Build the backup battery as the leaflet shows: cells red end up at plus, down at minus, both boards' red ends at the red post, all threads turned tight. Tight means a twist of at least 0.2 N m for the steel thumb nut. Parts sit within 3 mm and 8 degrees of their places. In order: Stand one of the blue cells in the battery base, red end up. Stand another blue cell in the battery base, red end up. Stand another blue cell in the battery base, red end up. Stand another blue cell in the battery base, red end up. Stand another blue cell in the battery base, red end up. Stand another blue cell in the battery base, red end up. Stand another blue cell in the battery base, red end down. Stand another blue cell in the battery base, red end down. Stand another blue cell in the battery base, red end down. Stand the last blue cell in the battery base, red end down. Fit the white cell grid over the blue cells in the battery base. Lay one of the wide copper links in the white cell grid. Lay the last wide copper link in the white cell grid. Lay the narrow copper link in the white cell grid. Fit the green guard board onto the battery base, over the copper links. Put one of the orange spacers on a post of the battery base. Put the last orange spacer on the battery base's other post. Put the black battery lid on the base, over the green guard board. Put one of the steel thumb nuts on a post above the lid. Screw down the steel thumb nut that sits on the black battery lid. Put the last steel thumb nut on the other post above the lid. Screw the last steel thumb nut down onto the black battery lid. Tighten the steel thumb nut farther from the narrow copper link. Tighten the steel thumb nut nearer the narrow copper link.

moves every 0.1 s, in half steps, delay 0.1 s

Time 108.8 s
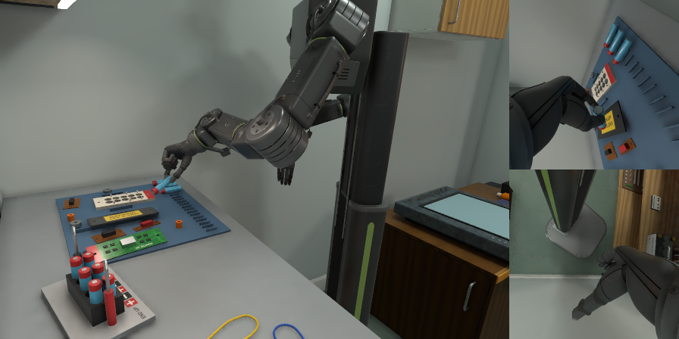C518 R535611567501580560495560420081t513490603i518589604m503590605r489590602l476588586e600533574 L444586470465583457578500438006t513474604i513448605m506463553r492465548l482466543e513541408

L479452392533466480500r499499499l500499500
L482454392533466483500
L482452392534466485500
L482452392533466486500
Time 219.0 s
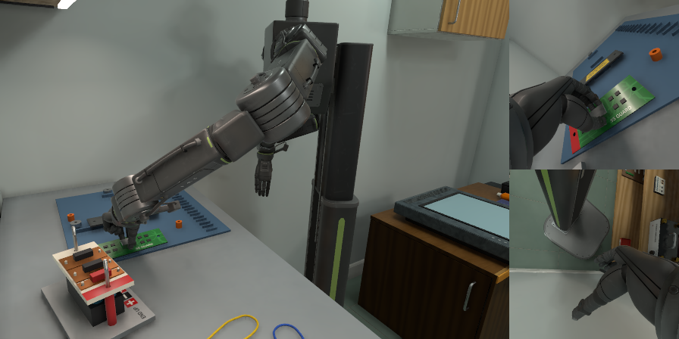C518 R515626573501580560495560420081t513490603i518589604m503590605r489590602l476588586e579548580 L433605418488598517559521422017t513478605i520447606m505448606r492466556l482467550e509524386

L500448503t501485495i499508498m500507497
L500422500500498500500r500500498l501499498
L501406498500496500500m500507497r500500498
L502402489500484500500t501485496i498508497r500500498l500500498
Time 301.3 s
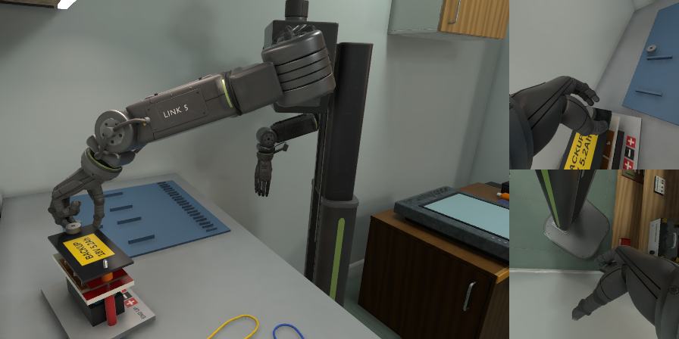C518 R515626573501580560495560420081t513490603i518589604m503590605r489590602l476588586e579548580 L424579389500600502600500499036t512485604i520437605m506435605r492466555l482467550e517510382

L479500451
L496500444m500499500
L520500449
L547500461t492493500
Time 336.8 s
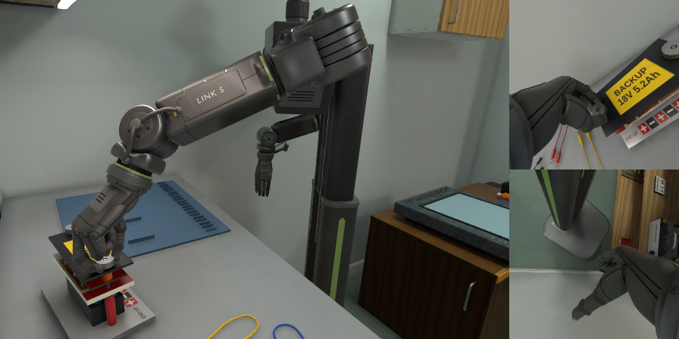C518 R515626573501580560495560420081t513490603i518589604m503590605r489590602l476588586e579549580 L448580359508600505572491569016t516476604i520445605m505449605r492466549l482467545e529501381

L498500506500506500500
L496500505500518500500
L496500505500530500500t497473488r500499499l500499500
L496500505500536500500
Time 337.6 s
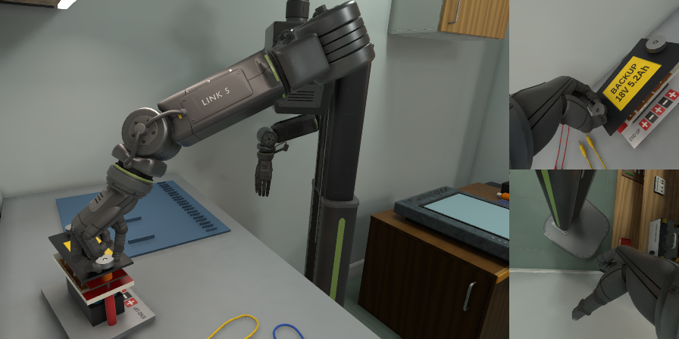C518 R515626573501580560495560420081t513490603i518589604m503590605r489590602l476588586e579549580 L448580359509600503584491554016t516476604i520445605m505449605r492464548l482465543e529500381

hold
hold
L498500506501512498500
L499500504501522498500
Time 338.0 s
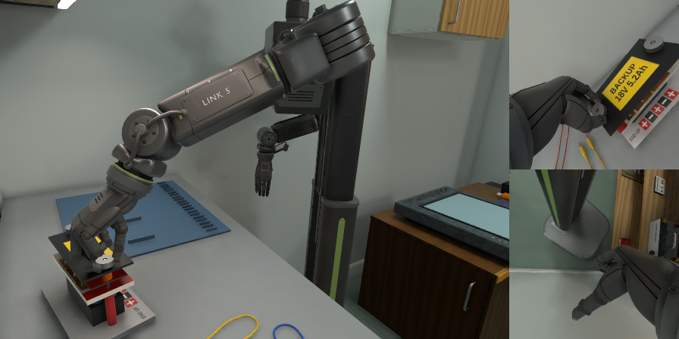C518 R515626573501580560495560420081t513490603i518589604m503590605r489590602l476588586e579549580 L448580359509600503584491553016t515476604i520445605m504449604r492464547l482464542e529500381

L499500504501530498500
L497500503500530500500
L497500503500522500500
L497500503500514500500t496473488i497514495
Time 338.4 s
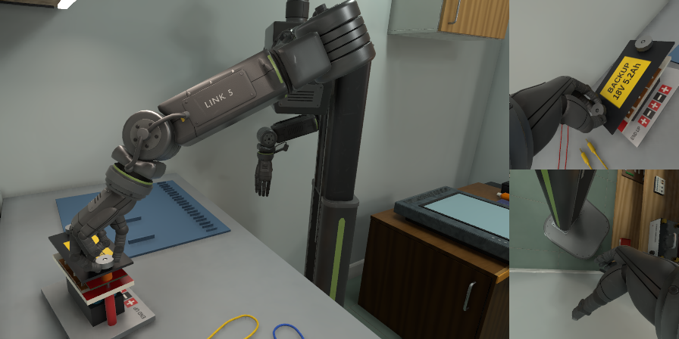C518 R515626573501580560495560420081t513490603i518589604m503590605r489590602l476588586e579549580 L448580359509600502590491543015t515475604i521445605m503449604r492464547l482464542e530499381

hold
hold
hold
Lt495474488
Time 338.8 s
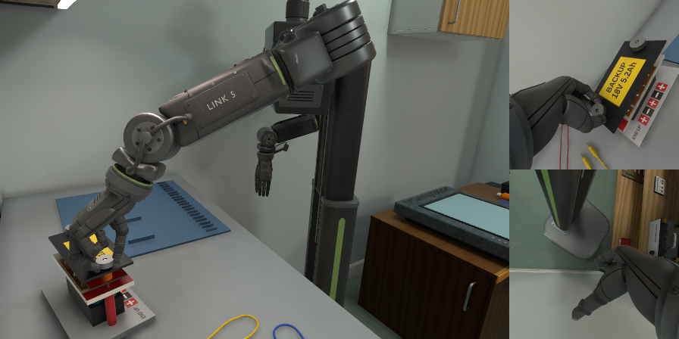C518 R515626573501580560495560420081t513490603i518589604m503590605r489590602l476588586e579549580 L448580359509600501593491536015t515475604i521445605m503449604r492464547l482464542e530499381

L497500503500508500500
L497500503500520500500
L497500503500524500500
Lt494474488
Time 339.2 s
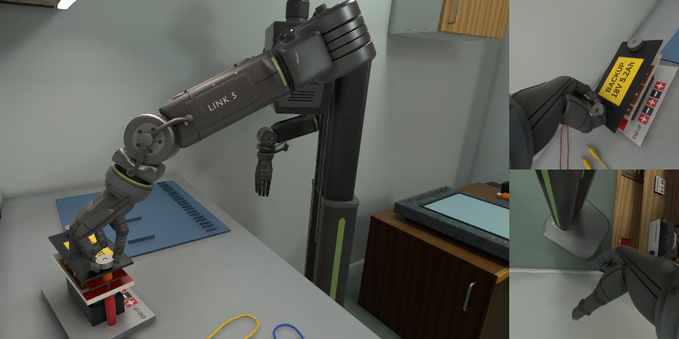C518 R515626573501580560495560420081t513490603i518589604m503590605r489590602l476588586e579549580 L448580359509600501595491531015t515475604i520445605m503449604r492464547l482464542e530499381

hold
hold
hold
hold
L499500504501514498500t493473488
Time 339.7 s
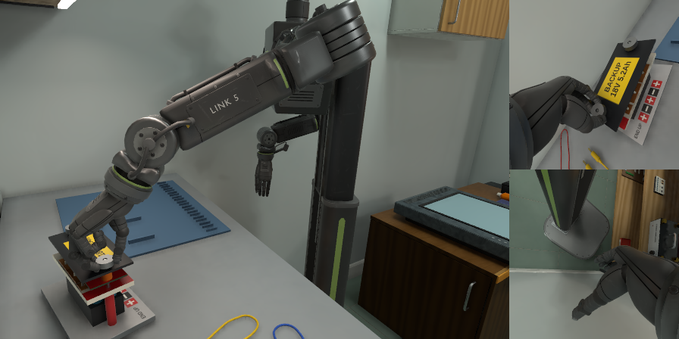C518 R515626573501580560495560420081t513490603i518589604m503590605r489590602l476588586e579549580 L448580359509600500596491526015t515476604i520445605m503449604r492464547l482464542e530499381

L499500504501526498500
L497500503501526498500
hold
hold
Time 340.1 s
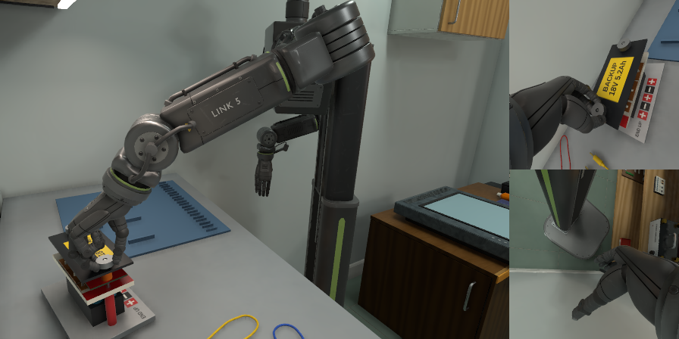C518 R515626573501580560495560420081t513490603i518589604m503590605r489590602l476588586e579549580 L448580359509600500598491516016t514476604i520445605m503450604r492464547l482464542e529500381

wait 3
Lt495486496i499508498m501505498
Lt501500500i500501500m500501500
Lt500501500i500499500m500499500
Lt500501500i500498500m500498500
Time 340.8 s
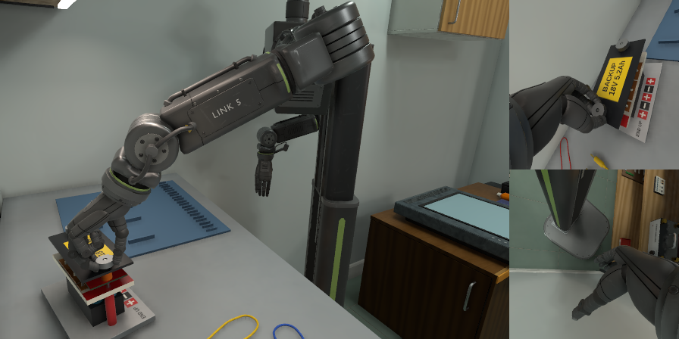C518 R515626573501580560495560420081t513490603i518589604m503590605r489590602l476588586e579549580 L448580359509600500599491515016t514476604i520445605m503450604r492464547l482464542e529500381

Lt498501499i500497500m500497500
Lt499501499i500496500m500497500
Lt498508499i500489500m501488500r500500501l500501503
Lt498509500i500487500m501487500r500502505l500501502
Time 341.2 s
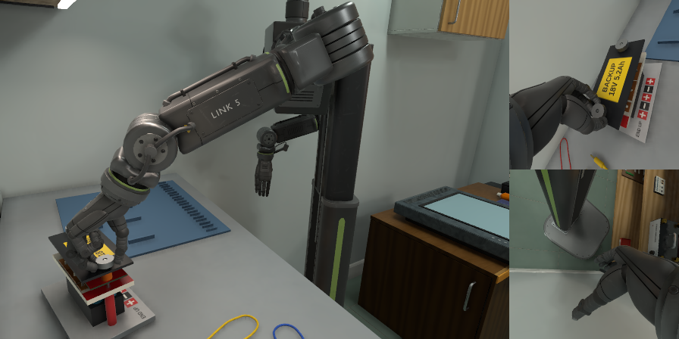C518 R515626573501580560495560420081t513490603i518589604m503590605r489590602l476588586e579549580 L447580359509600500599491514022t515479604i520443605m503446605r492464547l482464542e529500381

Lt498506501i500487501m502490501l501502505
Lt499501501i500490501m502497501r500501503l501502503
Lr500500502l501502503
Lm501501500r500500502l500501502
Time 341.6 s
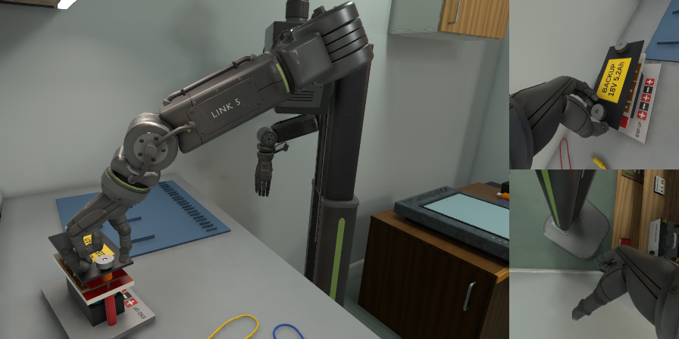C518 R515626573501580560495560420081t513490603i518589604m503590605r489590602l476588586e579549580 L447579359509600500599491514040t513486604i520432605m505435605r492466552l482467547e529500381

Lr500501502
Lr500500502
L500502503499492502500i500496500l500500501
L502502501497482503500i500497500r500500501
L502502501496472507500r500500501
L502500501495466509500i500498500l500499501
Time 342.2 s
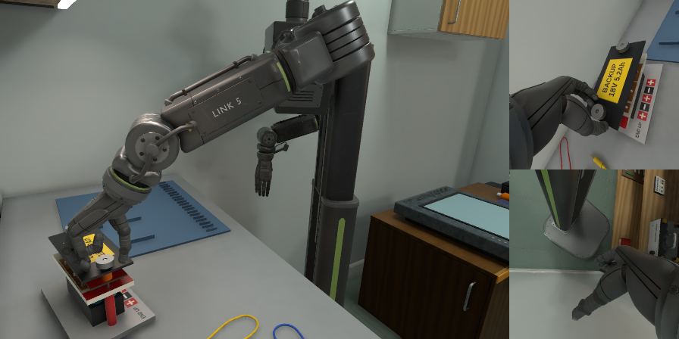C518 R515626573501580560495560420081t513490603i518589604m503590605r489590602l476588586e579549580 L447579359508600500598492517039t513486605i520431605m506436605r492466555l482468549e530500381

L502498501497464510500i499499500
L500498503495462512500i499501500
L502498504497450510500i500503500
L500498506498430506500i500505500
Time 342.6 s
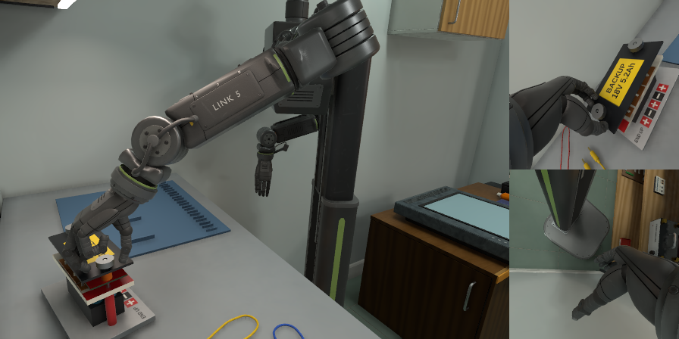C518 R515626573501580560495560420081t513490603i518589604m503590605r489590602l476588586e579549580 L447580359503600499593498536040t513486605i519430605m506436605r492466555l482467550e531498381

L500496503497426503500i501505500
L497494500497446503500
Li500502500
hold
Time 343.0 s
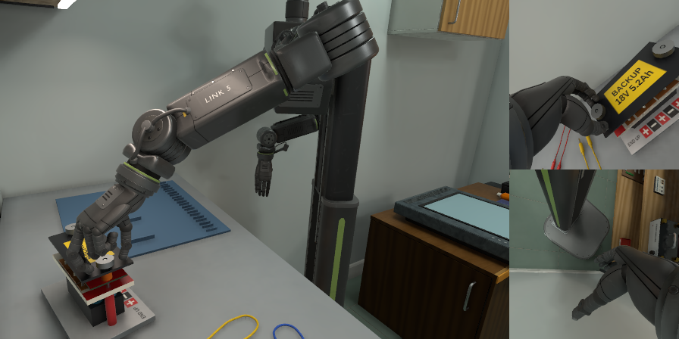C518 R515626573501580560495560420081t513490603i518589604m503590605r489590602l476588586e579549580 L448579359501600498575500566037t513486605i520435605m506436605r492466555l482467550e530499381

hold
hold
L502502501508500491500t500497500i500503500m500503500
L500504500514500483500t500495500i500505500m500505500
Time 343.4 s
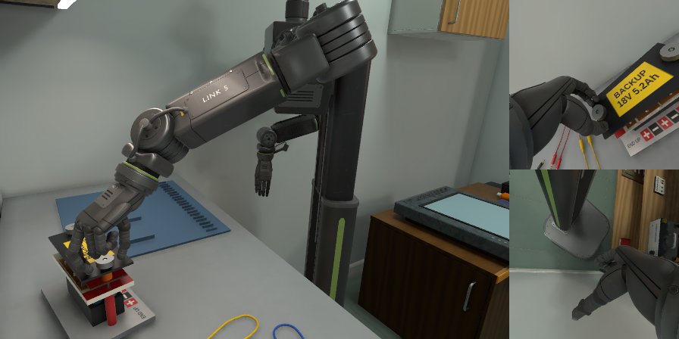C518 R515626573501580560495560420081t513490603i518589604m503590605r489590602l476588586e579549580 L447579359501600498573501569037t513486605i520436605m506436605r492466555l482467550e530499381

L500504500516500485500m500505500
Lt500495500i500505500m500505500
Lt500496500i500505500m500505500
Lt500496500m500505500
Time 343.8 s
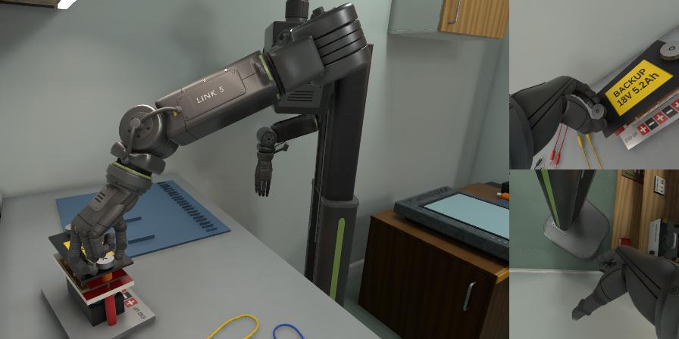C518 R515626573501580560495560420081t513490603i518589604m503590605r489590602l476588586e579549580 L447579359508600505572491569026t513480605i520440605m506442605r492466555l482467550e529501381

L500502503t500495500i500505500m500505500
Lt500500499i500505500m500505500
Li500505500m500501500
L500502503498498499500t500494498i500503499m500503498
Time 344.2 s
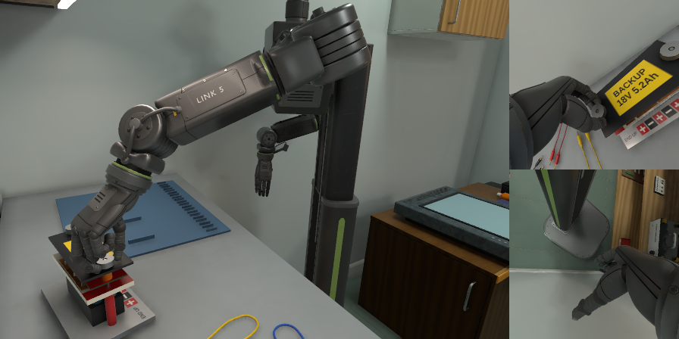C518 R515626573501580560495560420081t513490603i518589604m503590605r489590602l476588586e579549580 L447579359508600505572491569021t513479605i520445606m506446606r492466555l482467550e528501381

L502502504498486499500t502481495i499507497m499508496r500500498l501500498
L502502504500472500500t503471490i498511496m499513494
L500500503500462500500t504470488i498514495m499514494r500500497
L500500503500458500500l500500498
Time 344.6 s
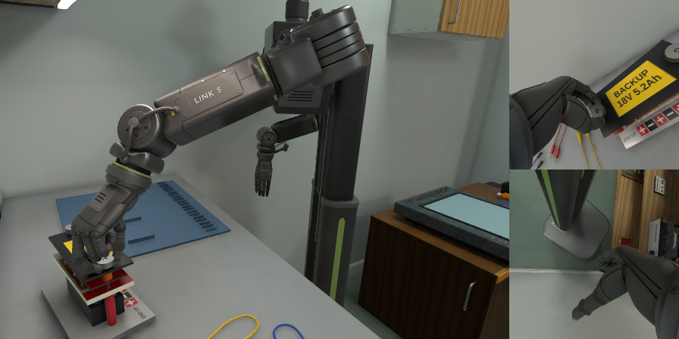C518 R515626573501580560495560420081t513490603i518589604m503590605r489590602l476588586e579549580 L448580359507600506566491574017t511476604i520446605m505446605r492466554l482467549e528501381

L502500501500456500500r500500498
L502500501500458500500t508472488m499515493r500500498l500500498
L502500501500470500500t510472489r500500498l500500498
L502500501498482499500
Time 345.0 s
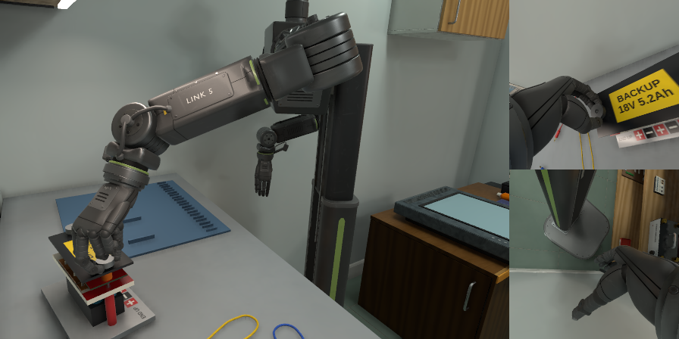C518 R515626573501580560495560420081t513490603i518589604m503590605r489590602l476588586e579549580 L447580359506600507547491588016t507475604i521447605m506446605r492466551l482467546e526503381

Lt513472488r500500498l500499498
hold
hold
Lt513471488r500499498l500499498
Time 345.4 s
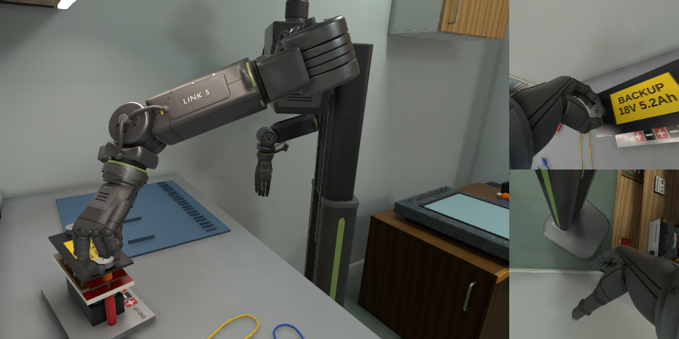C518 R515626573501580560495560420081t513490603i518589604m503590605r489590602l476588586e579549580 L447580359506600507543491590016t508476604i521447605m506446605r492467549l482466544e525504381

L500500503501508498500
L500500503501524498500
L500500503500538500500
L500500503500548500500t512471487r499499499
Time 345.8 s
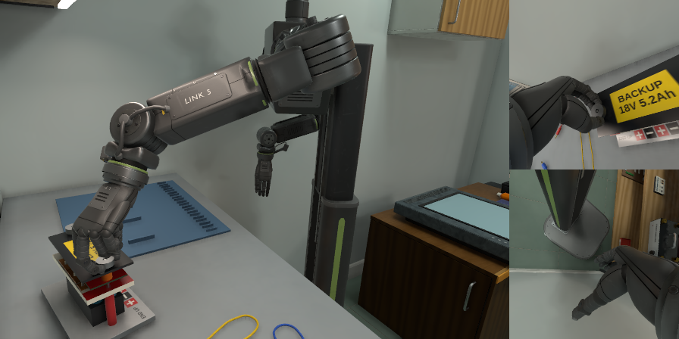C518 R515626573501580560495560420081t513490603i518589604m503590605r489590602l476588586e579549580 L448580359507600507549491587016t510476604i521447605m505447605r492466548l482465543e526504381

L499500504500550500500
L497500503500552500500
L497500503502544501500t507471487i497515494m499513494r500499500
hold
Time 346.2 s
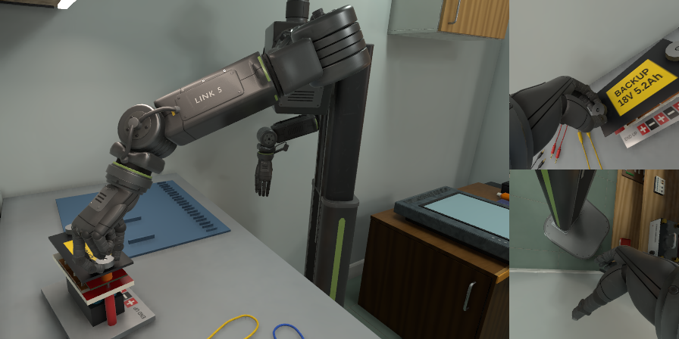C518 R515626573501580560495560420081t513490603i518589604m503590605r489590602l476588586e579549580 L448580359508600505568491572016t516476604i520445605m505448605r491465547l482465543e528501381

Lt503472488m500511495
L498500506500504500500
hold
hold
L498500506500512500500t501472488i498516495
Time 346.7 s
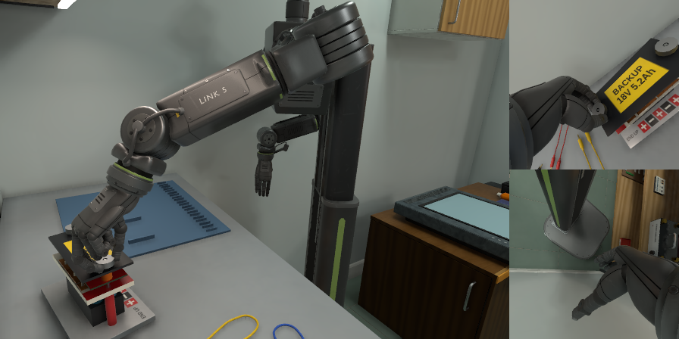C518 R515626573501580560495560420081t513490603i518589604m503590605r489590602l476588586e579549580 L448580359508600505577491563016t517476604i519445605m505449605r492464547l482465543e529500381

L498500506500526500500
L498500506500538500500
L496500507500540500500t500472488
L496502507500530500500
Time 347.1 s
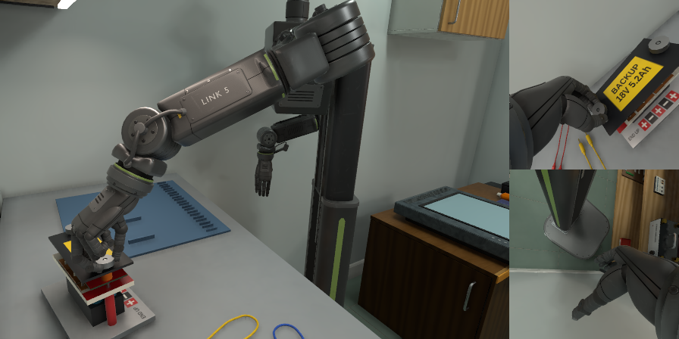C518 R515626573501580560495560420081t513490603i518589604m503590605r489590602l476588586e579549580 L448580359509600504583491555016t518475604i518444605m505449605r492464547l482465543e529499381

Lt497473488
L496502507
Lt495473488m500509495
hold
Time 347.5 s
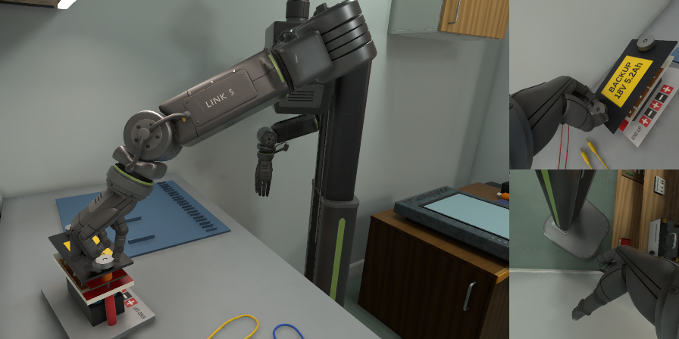C518 R515626573501580560495560420081t513490603i518589604m503590605r489590602l476588586e579549580 L448580358509600502589491544015t519475604i518444605m505450604r492464547l482465543e530499381

Lt494473488m500509496
L496502507501508498500
L496502507501520498500t493473488i500517494
L496502507500526500500
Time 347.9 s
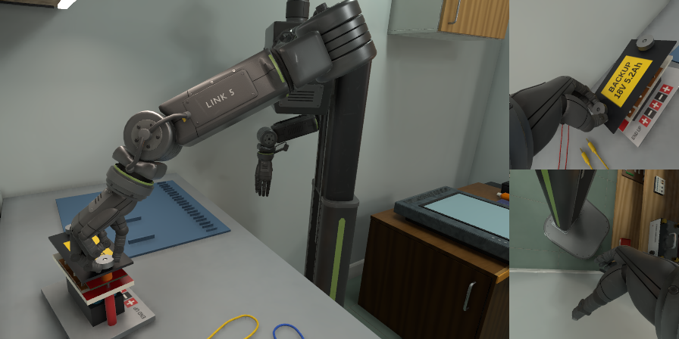C518 R515626573501580560495560420081t513490603i518589604m503590605r489590602l476588586e579549580 L448580358509600502590491543015t518475604i518444605m505450605r492464547l482465543e530499381

hold
Lt494473488i499515495
hold
hold
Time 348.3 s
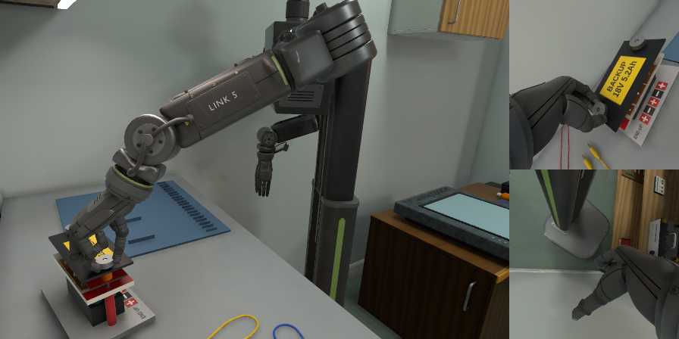C518 R515626573501580560495560420081t513490603i518589604m503590605r489590602l476588586e579549580 L448580358509600501594492534015t516475604i519444605m505450605r492464547l482465543e530499381

Lt494473488i498516494m500508496
L495500509501504498500
L495500509501514498500
L496500507501524498500
L496500507500524500500
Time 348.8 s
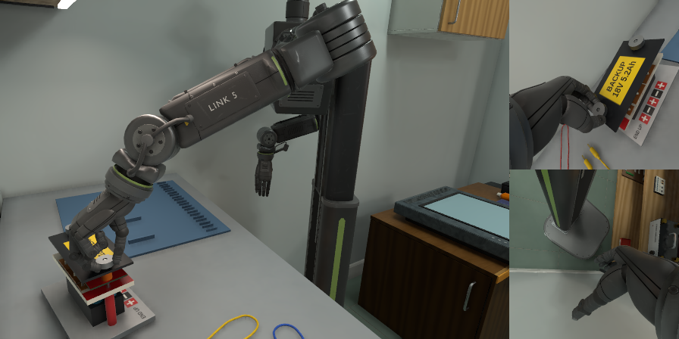C518 R515626573501580560495560420081t513490603i518589604m503590605r489590602l476588586e579549580 L448580358509600501594491533016t514476604i519444605m505450605r492464547l482465543e530499381

hold
hold
hold
Lt494473488
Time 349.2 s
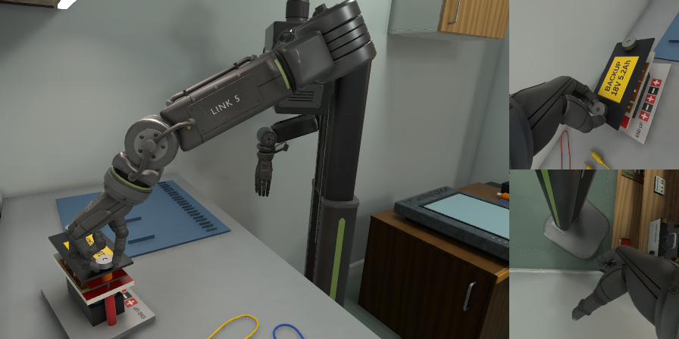C518 R515626573501580560495560420081t513490603i518589604m503590605r489590602l476588586e579549580 L448580358509600500597491524016t514476604i518444605m505450605r492464547l482465543e530499381

hold
L498500509501510498500
L497500510501522498500
L498500511501526498500t506482493i499517494
Lt512489496i499514496m499509495
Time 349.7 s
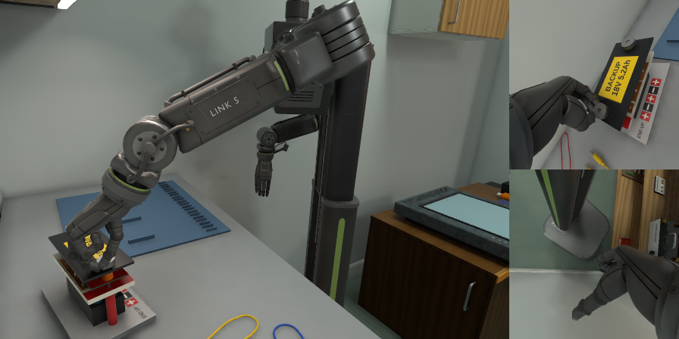C518 R515626572501580560495560420081t513490603i518589604m503590605r489590602l476588586e579549580 L447580358509600500598491520000t502459597i518448604m506453603r492464547l482465543e529500381

hold
Lm498511495
L507498511500502500500t510490496i499512496m498512495
L505498510
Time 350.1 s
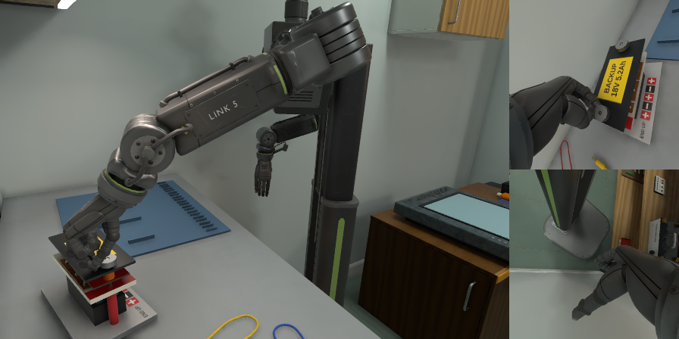C518 R515626572501580560495560420081t513490603i518589604m503590605r489590602l476588586e579549581 L446580358509600499599491512000t505456597i518451604m506452604r492464547l482465543e529500381

hold
L506488508t509499500i500506497m500506496r500500501l500500501
L508480509t506516505i501494500m500494499r500501503l501502505
L506474508t504527507i501486501m500485501r500502507l500501505
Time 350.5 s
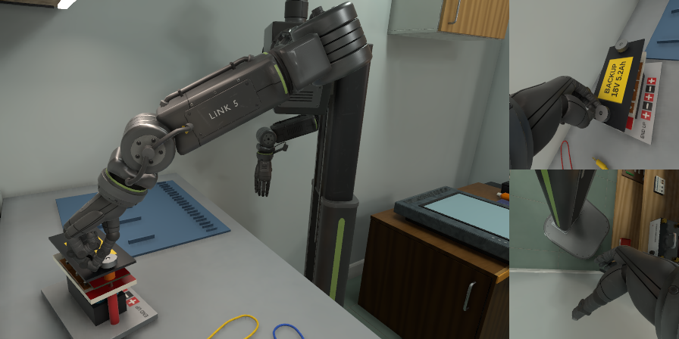C518 R515626572501580560495560420081t513490603i518589604m503590605r489590602l476588586e579549581 L447579358509600499599491512000t506457598i519451604m505451605r492464548l482465543e529500381

L506474508t504529506i501484501m500485501r500501504l501502506
L503482505t507528504l500501503
Lt504512501i500496500r500500502l500501502
Lt502502500l500500501
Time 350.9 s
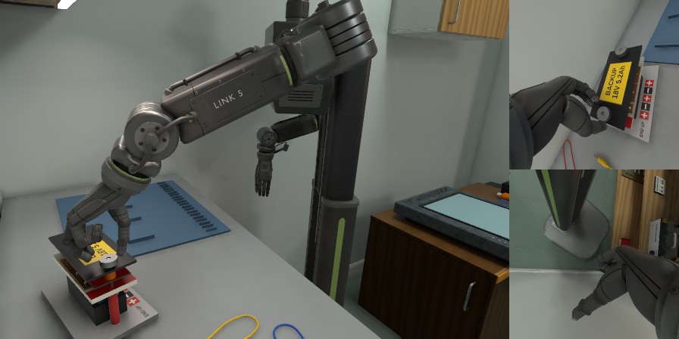C518 R515626573501580560495560420081t513490603i518589604m503590605r489590602l476588586e579549581 L448576360509600499599491511035t511484604i520436605m505437605r492466552l482467549e530498381

hold
Lr500500502
hold
hold
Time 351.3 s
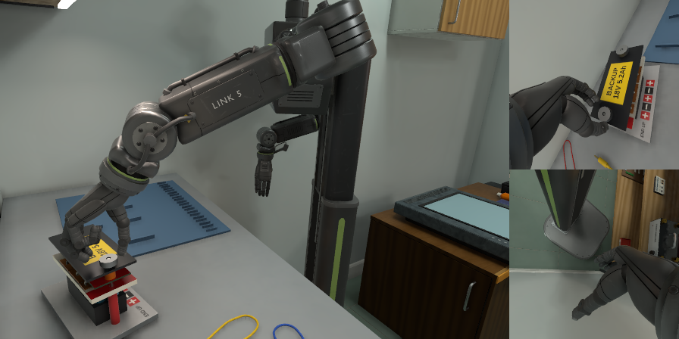C518 R515626573501580560495560420081t513490603i518589604m503590605r489590602l476588586e579549580 L447576359509600499599491511038t513486604i520436605m505436605r492466555l482467550e530498381

hold
hold
L500490503
L500484503
L500482503
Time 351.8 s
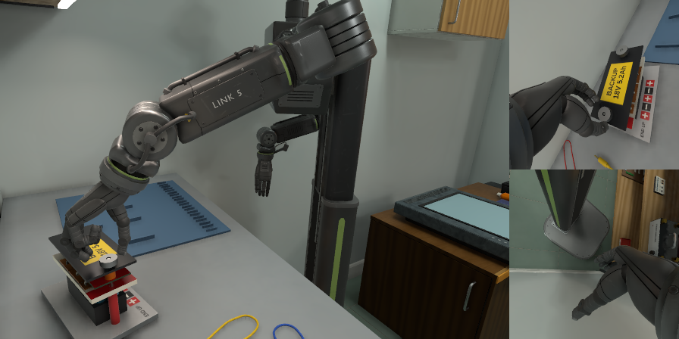C518 R515626573501580560495560420081t513490603i518589604m503590605r489590602l476588586e579549580 L447575359509600499599491511037t513486604i520436605m505436605r492466556l482467550e530498381

hold
hold
hold
hold
B500500497
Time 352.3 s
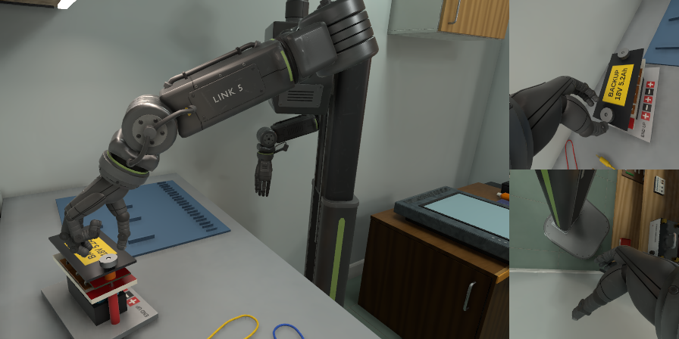C518 R515626573501580560495560420081t513490603i518589604m503590605r489590602l476588586e579549580 L447574359509600499599491511037t513486604i520436605m505436605r492466556l482467550e531497381

B499499487
B497497472
B496495456
B495494444
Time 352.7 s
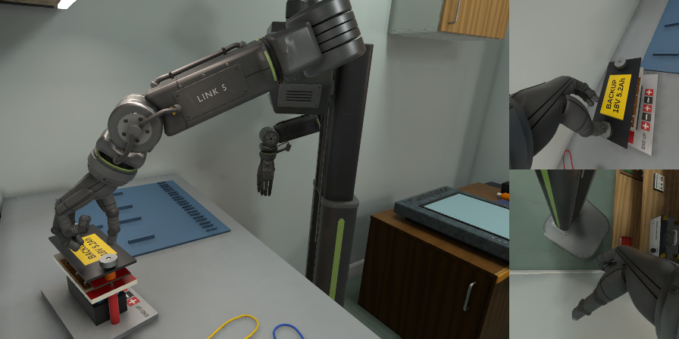C518 R519626574504580560491560421081t513490603i518589604m503590605r489590602l476588586e582549579 L440574365509600499599491506037t513486604i520436605m505436605r492466556l482467550e526497382

B494494434
B493493427
B493493423
B493492423
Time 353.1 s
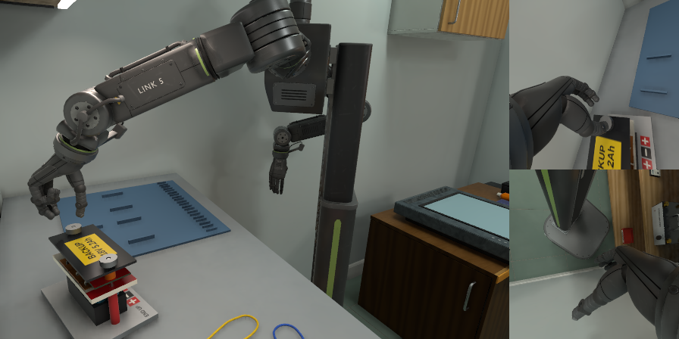C518 R534626580515580558476560424081t513490603i518589604m503590605r489590602l476588586e596549574 L416574390509600497599491487037t513486604i520436605m505436605r492466556l482467550e506497390

B493493426
B494493433
B495495443
B496495455
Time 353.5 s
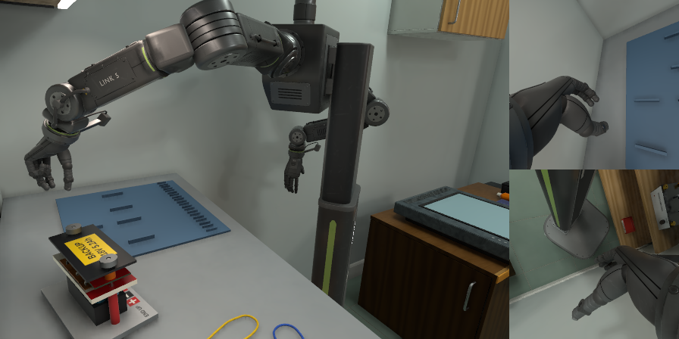C518 R549626583526580554462560430081t513490603i518589604m503590605r489590602l476588586e610549564 L398573418508600495595491469037t513486604i520436605m505436605r492466556l482467550e483497403

B497497468
B498498483
hold
hold
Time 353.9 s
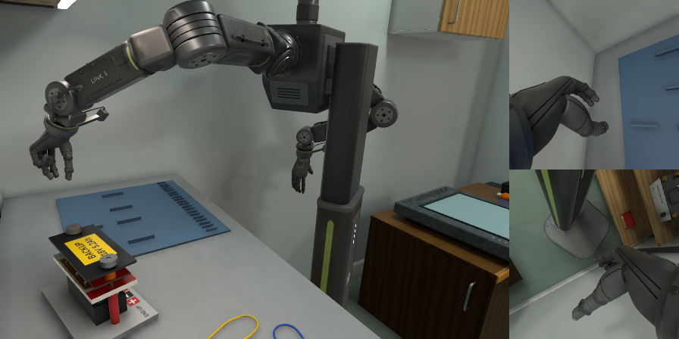C518 R557626584531580552455560434081t513490603i518589604m503590605r489590602l476588586e616549558 L391574434508600495591491460037t513486604i520436605m505436605r492466556l482467550e474498410

hold
hold
hold
L508498491500488500500
L515498479502474501500
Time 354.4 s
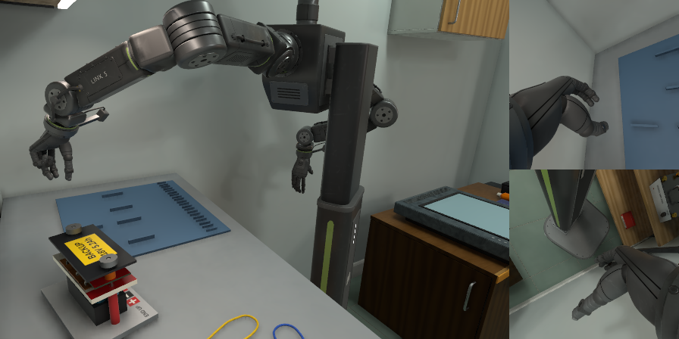C518 R557626584531580552455560434081t513490603i518589604m503590605r489590602l476588586e616549558 L391574433508600495591491460037t513486604i520436605m505436605r492466556l482467550e474497410

L523498467502460501500
L528498461500454503500
L529496459500452503500
L529496459500452503500
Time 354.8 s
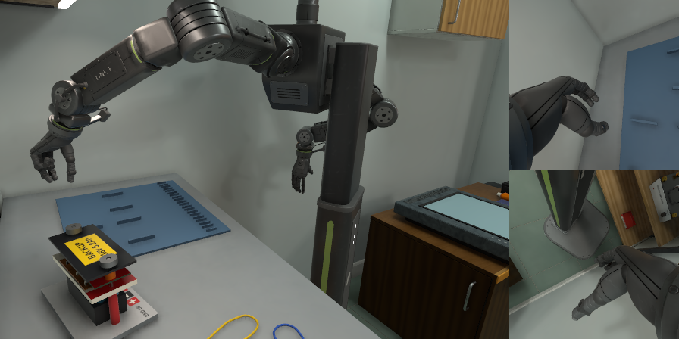C518 R557626583531580552455560434081t513490603i518589604m503590605r489590602l476588586e616549558 L394574429508600497597492476037t513486604i520436605m505436605r492466556l482467550e477493410

L528496458500450503500
L528498458500450503500
L528498458500450503500
L529498459500450503500
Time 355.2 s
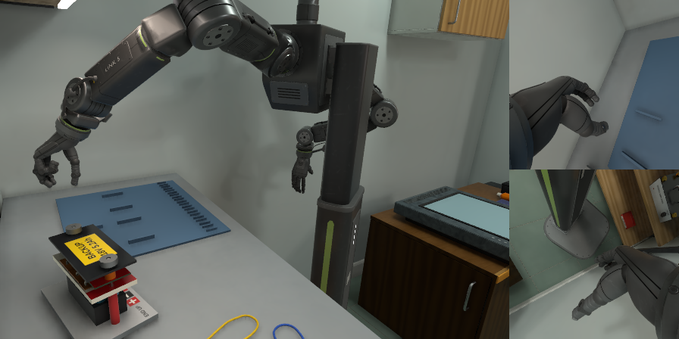C518 R557626584531580552455560434081t513490603i518589604m503590605r489590602l476588586e616549558 L398573422507600499600493503037t513486604i520436605m505436605r492466556l482467550e480488409

L529498459499450502500
L529498459499450502500
L528498458499450502500
L528498458500450503500
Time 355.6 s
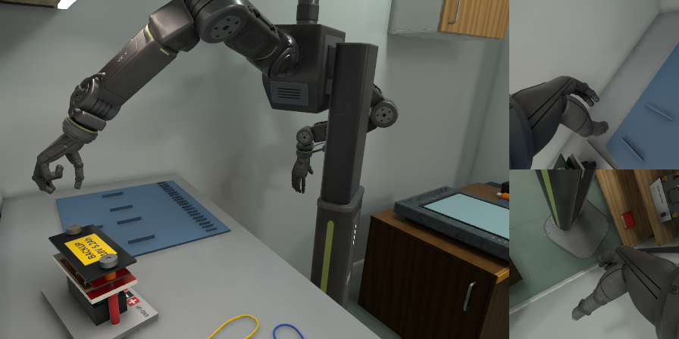C518 R557626583531580552455560434081t513490603i518589604m503590605r489590602l476588586e616549558 L402573416506600500596494527037t513486604i520436605m505436605r492466556l482467550e483485409

L528500458500450503500
L528498458499450502500
L529498459499450502500
L529498459499450502500
